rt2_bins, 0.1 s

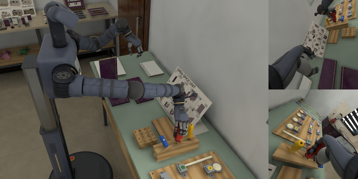R 670 -276 1044, -6 -11 -99, 3 -99 11, 15, tips -1 34 120, 20 44 118, 6 84 128, -9 90 122, -30 75 110. L 481 250 1235, 0 0 -100, -82 57 0, 36, tips 15 -21 124, 24 -72 125, 6 -72 125, -10 -40 66, -21 -39 59. Base. Camera 252 -1167 2086, 12 77 -63, 99 -15 1

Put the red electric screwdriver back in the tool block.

0 128 128 127 128 128 128 254 128 128 128 128 128 128 128 128 128 128 128 128 128 128 128 128 128 128 128 128 128 159 128 128 128 128 128 128 128 128 128 128 128 128 128 128 128 128 128 128
